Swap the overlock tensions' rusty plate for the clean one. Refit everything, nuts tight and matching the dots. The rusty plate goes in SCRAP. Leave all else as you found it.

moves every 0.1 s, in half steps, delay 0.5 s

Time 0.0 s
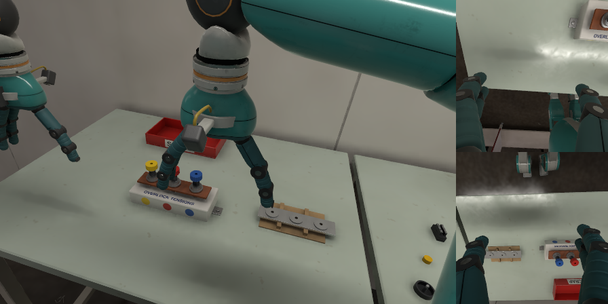C533 R500564318501600500403501525126t500425646i512574647m488574647e568520293 L414577356501600501597500475126t500575645i512426647m488426647e353535315

hold
B502503502
B507509508
B513518515
B517525521
B519528523
B519527523
B516523519
B511515513
B504506505
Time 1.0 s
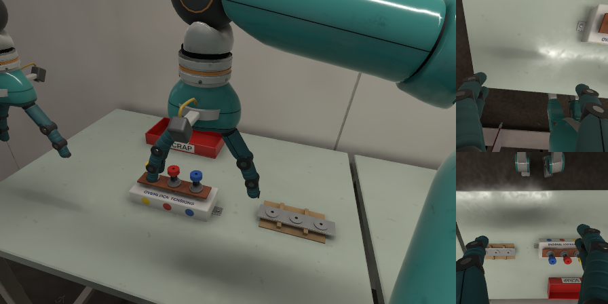C533 R493564324500600501402500522126t500425646i512574647m488574647e564520299 L406576359500600501598500478126t500575645i512426647m488426647e348535316

hold
hold
hold
hold
hold
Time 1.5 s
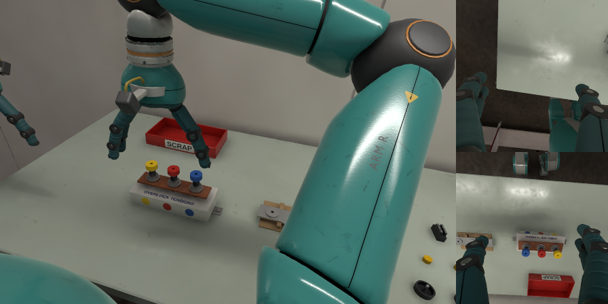C533 R476565338501600500401501515126t500425646i512574647m488574647e547520319 L387577367501600500599499485126t500575645i512426647m488426647e331535318

hold
hold
hold
hold
hold
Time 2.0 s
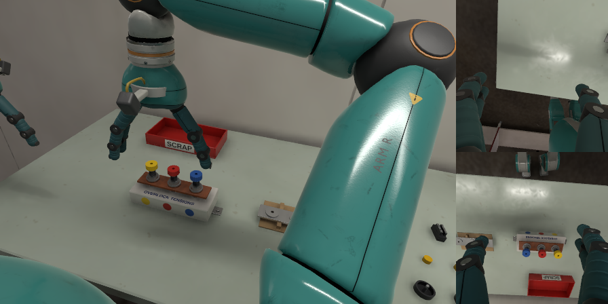C533 R477564337501600500401501515126t500425646i512574647m488574647e548520318 L388577366501600501599499485126t500575645i512426647m488426647e331535318

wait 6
R505502512500518500500t500508500i500492500m500492500
R508504525500540500500t500512500i500488500m500488500
R513504536500560500500t500511500i500489500m500489500
R517506544500574500500t500509499i500490499m500490499e502494493
R517506547500580500500t500507500i500489500m500489500e501490492
R518506548500582500500t500506500i500489500m500489500
R518506548501582502500t500506500i500488500m500488500
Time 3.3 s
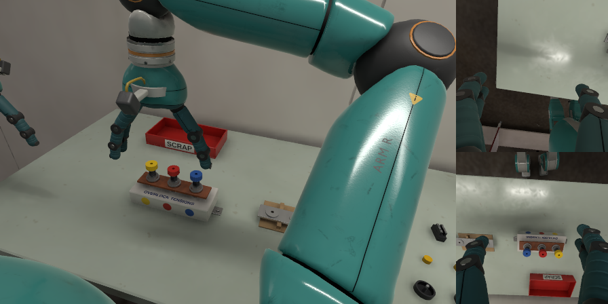C533 R478565338501600500403501525123t500429646i512569647m488569647e548520318 L388577366501600501599500485126t500575645i512426647m488426647e331535318

R518508548501582502500t500507500i500489500m500489500
R517508547500582500500t500507500i500489500m500489500e492492499
R515510545500582500500t500508500i500488500m500488500e489490499
R514512541500580500500t500508500i500488500m500488500e493496501
R513518534500580500500t500509500i500488500m500488500e493498504
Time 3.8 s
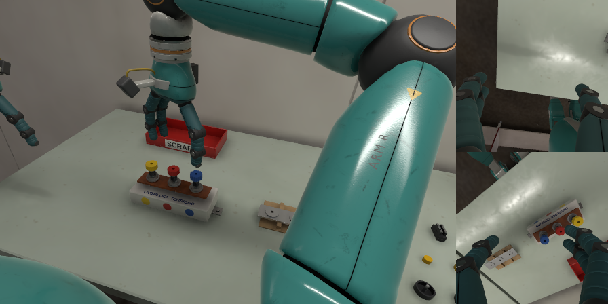C533 R482566351501600500443501582092t500443646i512552647m488552647e548519317 L388577366501600501599500485126t500575645i512426647m488426647e331535318

R511526528502582499500t500509500i500488500m500488500e497504505
R508530522500582500500t500509500i500495500m500495500e502516511
R506536516500582500500t500512500i500494500m500494500
R503540513500582500500t500512500
R502546506500580500500t500502500i500498500m500498500
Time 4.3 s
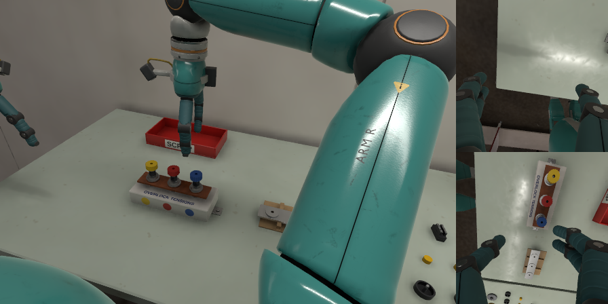C533 R487569362500600499517501599064t500454646i512535647m488535647e546518318 L388577366501600501599500485126t500575645i512426647m488426647e331535318

R501546502500576500500t500507498i500493498m500493498e500500500
R500536500500560500500t500504500i500499500m500499500e499496498
R499524498500540500500t500507499i500496499m500496499e497498500
R500514500500522500500t500512497i500493498m500493498
Rt500501500i500502500m500502500
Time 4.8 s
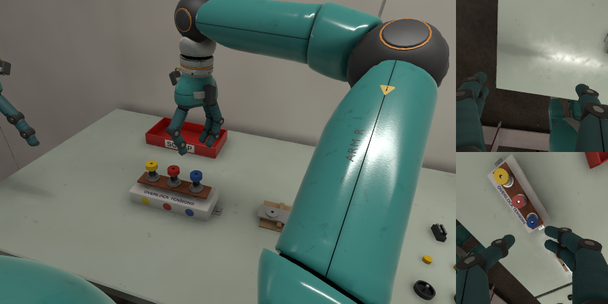C533 R488579367500600500581500558039t500469646i512525647m488525647e546520320 L388577366501600501599500485126t500575645i512426647m488426647e331535318

Ri500504501m500504501
hold
R500502500500502500500
R500514497500516500500
R502530496500532500500
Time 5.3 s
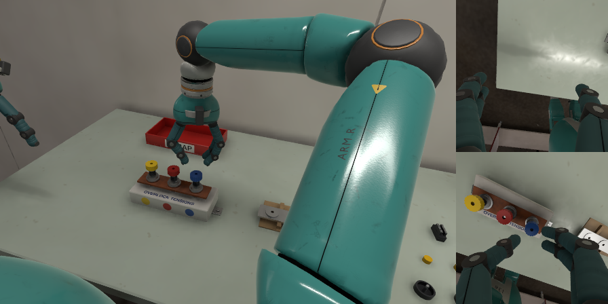C533 R488587367500600500598500521023t500479644i512519645m488519645e545520320 L388577366501600501599500485126t500575645i512426647m488426647e331535318

R502540499500544500500
R500542500500546500500
R500534500500532500500
R500522500500516500500
R500510500500506500500
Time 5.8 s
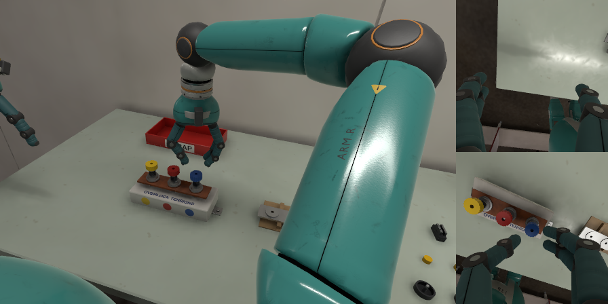C533 R488588367500600500599500516032t500475645i512524647m488524647e546520320 L388577366501600501599500485126t500575645i512426647m488426647e331535318

hold
hold
Rt500504500i500495500m500495500
R497498500500498500500
R497498500500496500500t500505500i500495500m500495500e496494498
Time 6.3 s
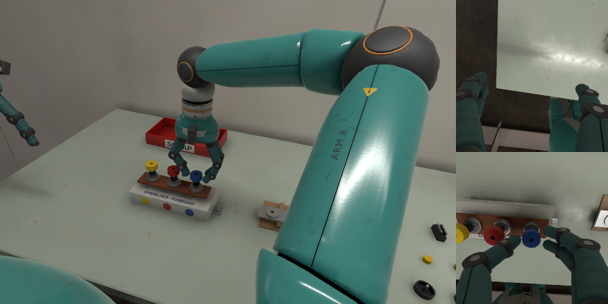C533 R489597367500600500599500484032t500475645i512524647m488524647e545522321 L388577366501600501599500485126t500575645i512426647m488426647e331535318

R500498500500494500500t500505500i500495500m500495500
R501500502500484500500t500502500i500495500m500495500
R501500502500468500500t500506497i500495498m500495498
R500500500500432500500t500514494i500490496m500491496
R502500499500398500500t500520491i500487494m500487494e511518506
R502500499500384500500
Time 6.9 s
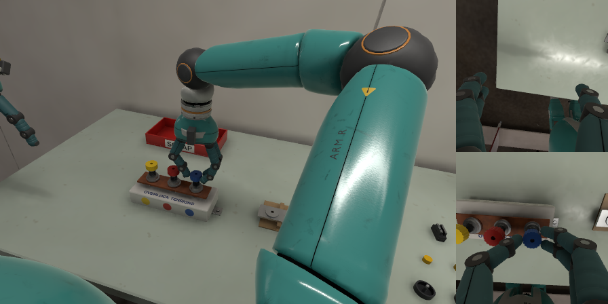C533 R488597367500600500599500485024t500478645i512520647m488520647e545522321 L388577366501600501599500485126t500575645i512426647m488426647e331535318

R500498500501382502500t500521490i500486494m500486494e511520506
R501498502501382502500t500522490i500485494m500485494
R501498502502380499500t500523489i500484493m500483493
R501498502502380499500e507516505
R501498502500380500500
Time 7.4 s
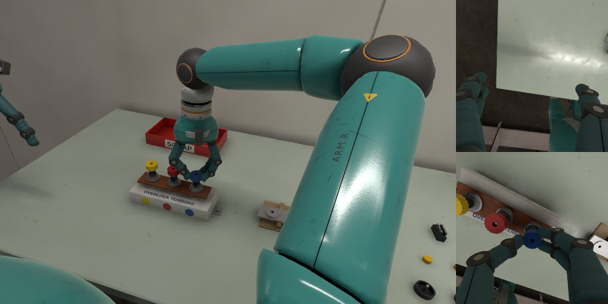C533 R488597367500600500594500534017t500481644i512515646m488515646e546524322 L388577366501600501599500485126t500575645i512426647m488426647e331535318

R501498502501382502500
R501498502501382502500e505518506
R501498502500380500500
R500498503502380499500e501516507
R498498501503380500500
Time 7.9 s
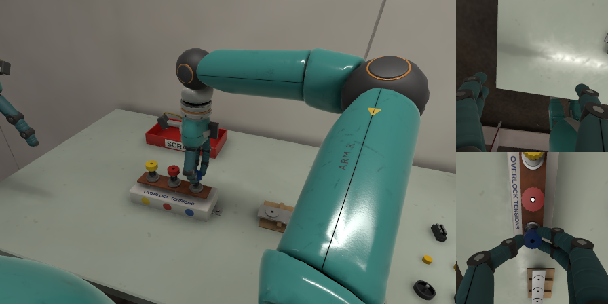C533 R488597367500600500499500600016t500482644i512515645m488515645e549531325 L388577366501600501599500485126t500575645i512426647m488426647e331535318

R498498501501382502500e504516505
R498498501500380500500
R498498501500380500500e501512504
R498498501501380502500
R500498500501382502500
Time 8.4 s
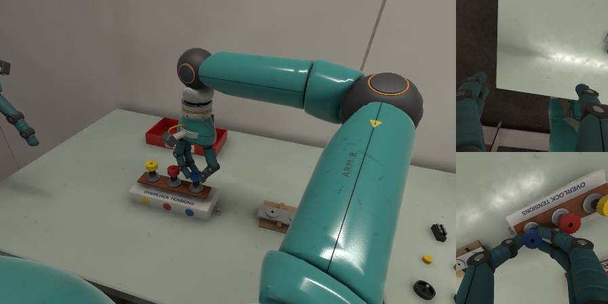C533 R488597367500600500415500552016t500482644i512515645m488515645e551536326 L388577366501600501599500485126t500575645i512426647m488426647e331535318

R499498498502382499500e501514504
R499498498502380499500
R499498498500380500500e500508503
R499498498500380500500
R499498498501380502500
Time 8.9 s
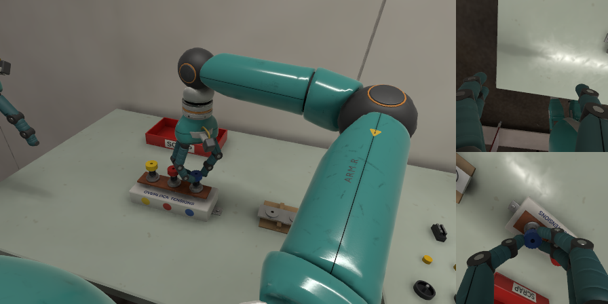C533 R489597367500600500422500437016t500482644i512515645m488515645e552542328 L388577366501600501599500485126t500575645i512426647m488426647e331535318

R500498497501390502500e504514502
R500498497500432500500
R500498497502474499500
hold
R502498499500500500500
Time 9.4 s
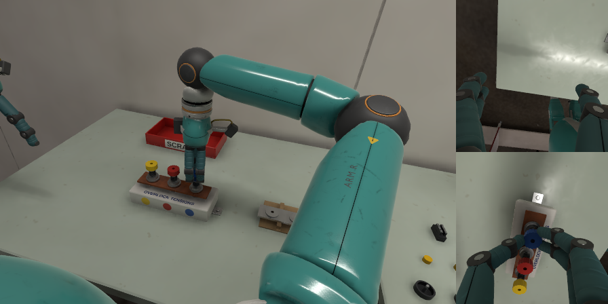C533 R488597367500600500523500403016t500482644i512515645m488515646e552546329 L388577366501600501599500485126t500575645i512426647m488426647e331535318

hold
Rt500517493i500488496m500487495
R502498499500502500500t500506498i500496499m500496499
R502498499500504500500t500499500i500501500m500501500
R502498499500506500500t500498500i500502500m500502500
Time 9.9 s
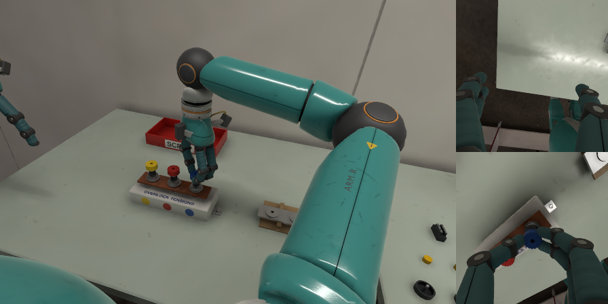C533 R488597367500600500561500421016t500482644i512515645m488515645e552546329 L388577366501600501599500485126t500575645i512426647m488426647e331535318

R502498499500508500500
R500500500500518500500
R500500500500536500500
R500500500500570500500e502490496
R500500500500602500500
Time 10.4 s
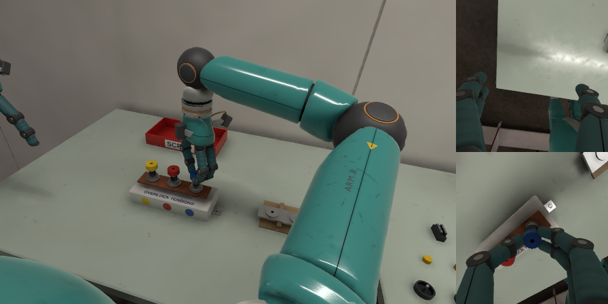C533 R488597367500600500559500419020t500479645i512516646m488517646e552546329 L388577366501600501599500485126t500575645i512426647m488426647e331535318

R500500500498616501500t500502499e499484496
R500500500497618500500
R500500500497618500500e496480495
R499500498500618500500
R500498500500620500500
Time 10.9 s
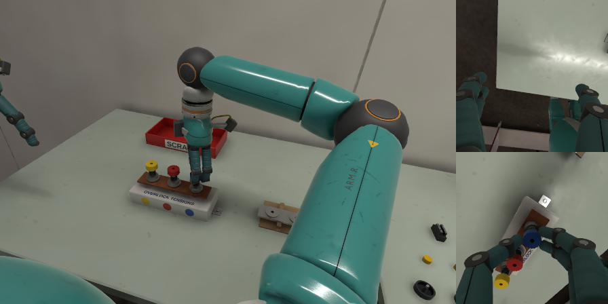C533 R488597367500600501512501401022t500478645i512518646m488518646e552545329 L388577366501600501599500485126t500575645i512426647m488426647e331535318

R500500500498620501500e496482495
R500500500497618500500
R499500498499618498500
R500500500500618500500e496484495
R500500500500618500500
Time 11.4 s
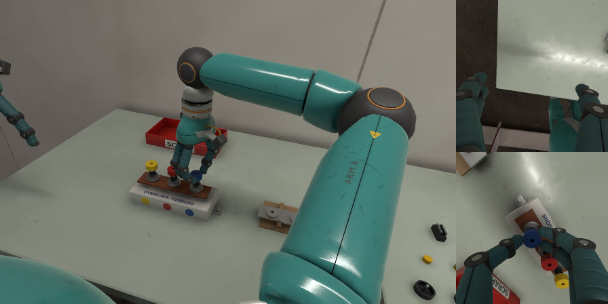C533 R488597367500600500416500446022t500479644i512518646m488518646e552540327 L388577366501600501599500485126t500575645i512426647m488426647e331535318

R500500500500618500500e496480493
R499500498498618501500
R500500500498618501500
R501500502499620498500e492478494
R498500501499620498500t500502500
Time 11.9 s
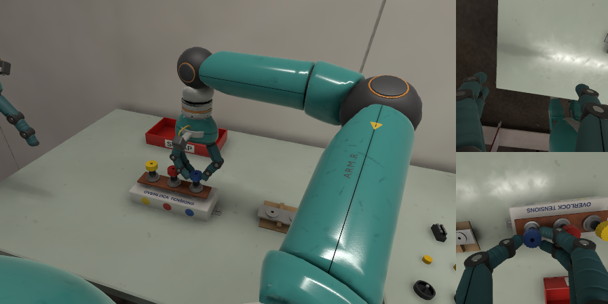C533 R489597367500600500409500542022t500479644i512518646m488518646e551536326 L388577366501600501599500485126t500575645i512426647m488426647e331535318

R497500500500618500500i500499499
R500500500500618500500e493480492
R501498502500618500500
R501500502500618500500e489476491
R500500500498620501500t500502499
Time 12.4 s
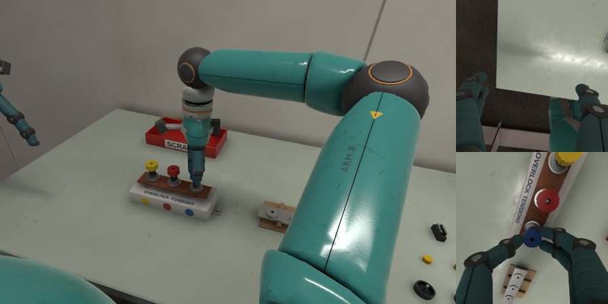C533 R489597367500600500498500600022t500479644i512518646m488518646e550531325 L388577366501600501599500485126t500575645i512426647m488426647e331535318

R500500500498618501500
R501500502500610500500t500502499i500500501e488476492
R500500500500568500500
R500500500500524500500
Ri500499500
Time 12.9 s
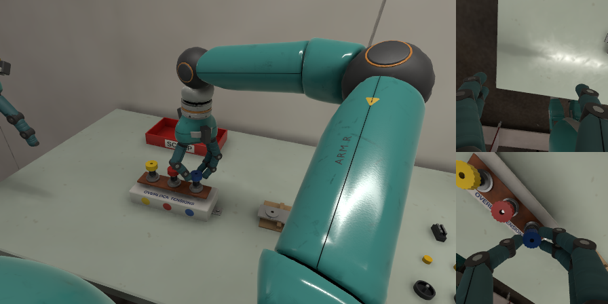C533 R488597367500600500589500546021t500479645i512517645m488518646e547526323 L388577366501600501599500485126t500575645i512426647m488426647e331535318

hold
Rt500498501i500497501m500498501
Rt500502500i500498500m500498500
R501500502500494500500t500507498i500495498m500495498
R500500500500482500500t500510497i500494498m500494498
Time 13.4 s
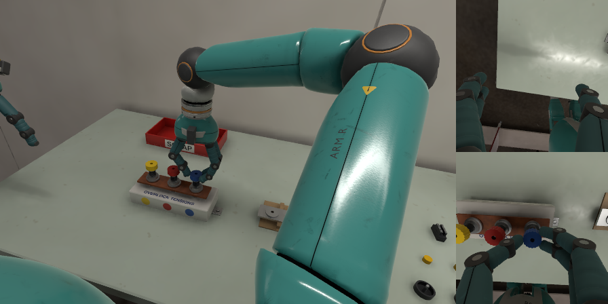C533 R488597367500600500599500484022t500479644i512518646m488518646e545521321 L388577366501600501599500485126t500575645i512426647m488426647e331535318

R500500500500464500500i500494498
R500500500500430500500t500510497i500493498m500494498
R500500500502398499500i500492498e508516506
R500500500502384499500t500510497m500493498
R500500500500382500500i500492497
R501500502500382500500t500511497i500491497e511522506
R501500502501382502500
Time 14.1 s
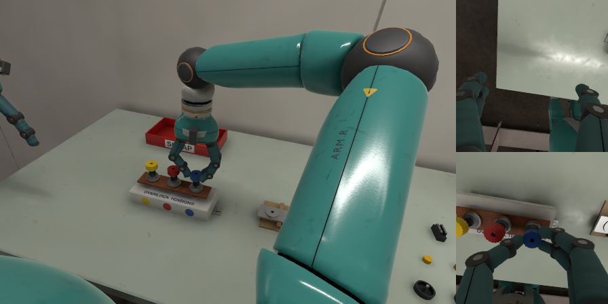C533 R488597367500600500600500505019t500480644i512517646m488516646e546524322 L388577366501600501599500485126t500575645i512426647m488426647e331535318

R500500500501382502500t500512496m500493498e507516505
R500500500500380500500
R500500500502380499500
R501500502502380499500e505518506
R501500502500382500500
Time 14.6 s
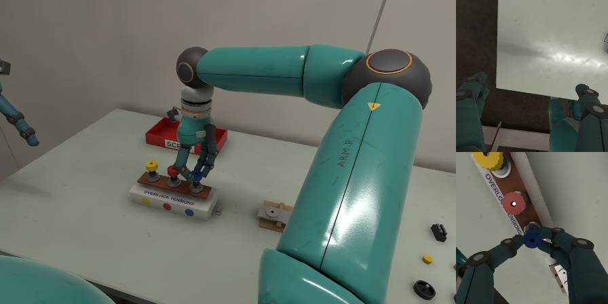C533 R488597367500600500552500586018t500480645i512516646m488515646e548528324 L388577366501600501599500485126t500575645i512426647m488426647e331535318

R500500500500382500500e505514503
R500500500501380502500
R500500500501380502500
R498500501500382500500e501518507
R498500501502382499500
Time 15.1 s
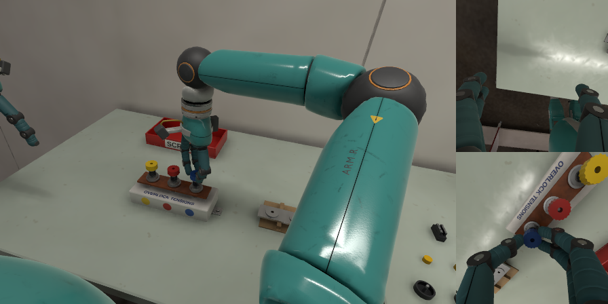C533 R488596367500600500437500577018t500481645i512517646m488516646e550535326 L388577366501600501599500485126t500575645i512426647m488426647e331535318

R500500500503380500500e501512504
R500500500500380500500
R499500498500382500500e501514504
R499500498500382500500
R499500498501380502500e501514504
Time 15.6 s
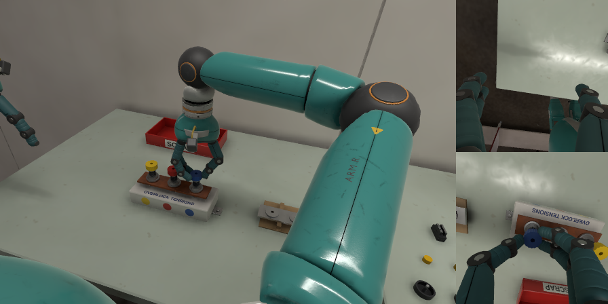C533 R489596367500600500403500477018t500481645i512517646m488516646e552540327 L388577366501600501599500485126t500575645i512426647m488426647e331535318

R500500500501380502500
R502500499502382499500e503514503
R500500497502390499500
R502500499500430500500
R502500499
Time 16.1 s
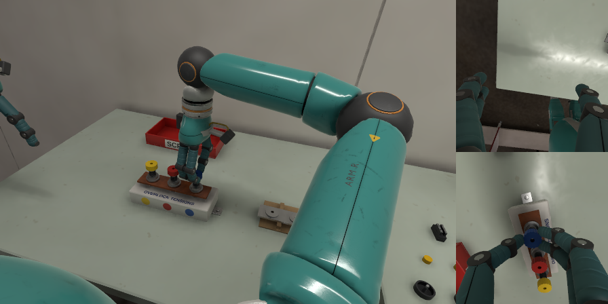C533 R488596367500600500478500402018t500481645i512517646m488516646e552544328 L388577366501600501599500485126t500575645i512426647m488426647e331535318

R502500499500496500500
hold
hold
R502500499500504500500t500509497i500493498m500495499
R502500499500508500500t500503499i500498499m500498499
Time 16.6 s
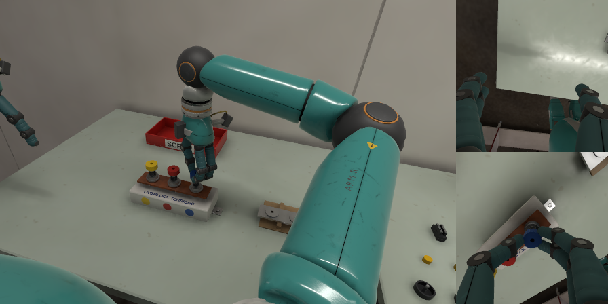C533 R488596367500600500561500421018t500481645i512516646m488516646e552547329 L388577366501600501599500485126t500575645i512426647m488426647e331535318

R502500499500520500500t500499500i500501500m500501500e502490496
R502500499500536500500t500498500i500502500m500502500
R500500500499570498500t500498500i500503500m500503500
R500500500499602498500e497486497
R500500500500616500500
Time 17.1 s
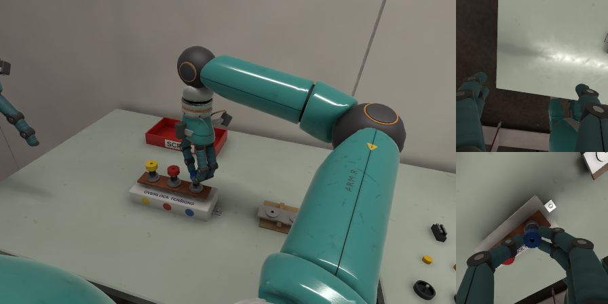C533 R488596367500600500560500420018t500481645i512517646m488516646e552547329 L388577366501600501599500485126t500575645i512426647m488426647e331535318

R500500500498618501500t500501500
R500500500498620501500i500502500m500502500e500484494
R500500500499620498500
R500498500499618498500i500501500m500502500e498480494
R500500500500618500500
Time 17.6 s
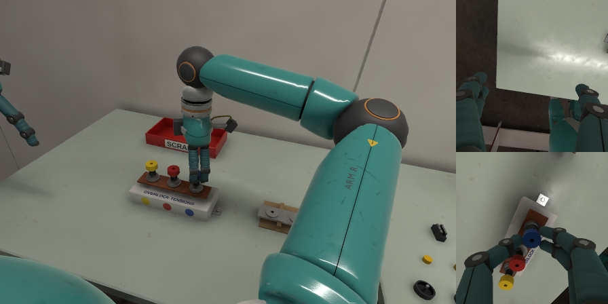C533 R488596367500600500502500400025t500477645i512519646m488519646e552544328 L388577366501600501599500485126t500575645i512426647m488426647e331535318

R500500500500620500500t500499500
R500500500498618501500e498482494
R500500500498618501500
R500500500500620500500
R500502500499620498500e495480494
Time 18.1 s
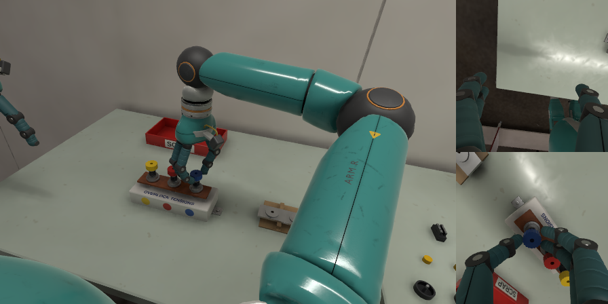C533 R488596367500600500411500454026t500478645i512521646m488521646e551539327 L388577366501600501599500485126t500575645i512426647m488426647e331535318

R498500501498618501500
R500498500498618501500
R500500500500618500500e495478491
R500500500499618498500
R499500498497618500500
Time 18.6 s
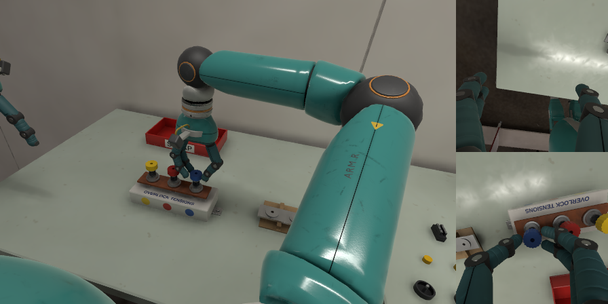C533 R489597367500600500420500561027t500477645i512521646m488521646e550535326 L388577366501600501599500485126t500575645i512426647m488426647e331535318

R500500500500620500500e493480492
R500500500500620500500
R500498500500618500500e489474491
R500500500500618500500
R500500500500620500500
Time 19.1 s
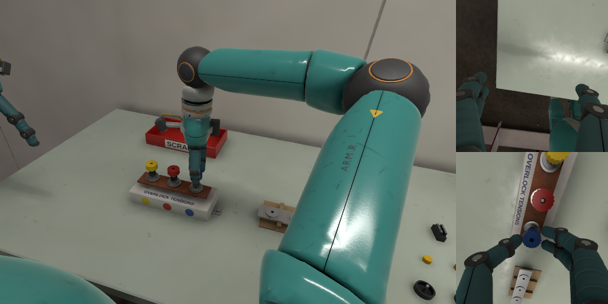C533 R488596367500600500519500598027t500477645i512521646m488521646e549530324 L388577366501600501599500485126t500575645i512426647m488426647e331535318

R500500500498612501500e488478492
R501500502498570501500
R500500500500524500500
hold
hold
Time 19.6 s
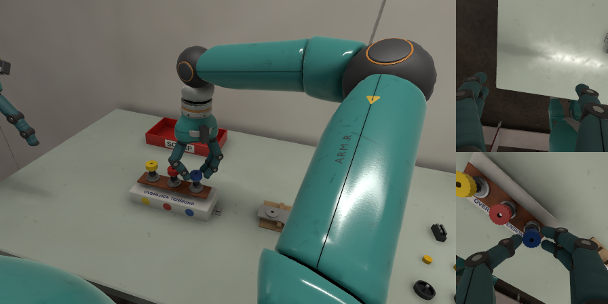C533 R488596367500600500597500526027t500477645i512521646m488521646e546524322 L388577366501600501599500485126t500575645i512426647m488426647e331535318

R500500500500498500500t500504500i500496500m500496500
R500500500500494500500t500505500i500495500m500495500
R500500500500482500500
R500500500500464500500t500501500i500500499m500500499
R500500500500430500500t500506498i500497499m500497499
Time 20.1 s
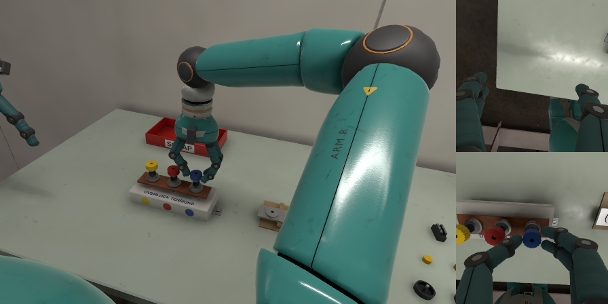C533 R488596367500600500599500483027t500477645i512521646m488521646e545522321 L388577366501600501599500485126t500575645i512426647m488426647e331535318

R500500500500398500500t500510495i500493497m500494497e509520508
R501500502502384499500t500508496i500495498m500495498
R501500502503380500500t500508497i500494498m500494498e510518505
R501498502501380502500t500510497m500493498
R501498502500382500500t500511496i500493498
